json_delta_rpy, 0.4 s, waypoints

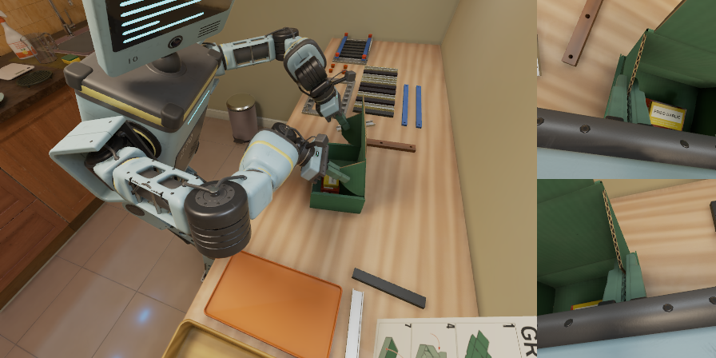R 590 -101 149, 86 -3 -51, -5 -100 -2, 2. L 595 110 165, 59 1 -81, 4 -100 2, 2. Base. Camera 503 -587 677, -17 64 -75, 98 18 -7

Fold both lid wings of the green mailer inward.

{"right": {"position": {"x": -14.3, "y": -2.8, "z": -26.0}, "rotation": {"roll": 0.4, "pitch": -14.6, "yaw": -2.3}, "grip": 0.00}, "left": {"position": {"x": -20.8, "y": 2.1, "z": -24.8}, "rotation": {"roll": -0.4, "pitch": -14.9, "yaw": 1.7}, "grip": 0.00}, "base": {"forward": 0.1, "left": 0.1, "turn_left": 0.0}}
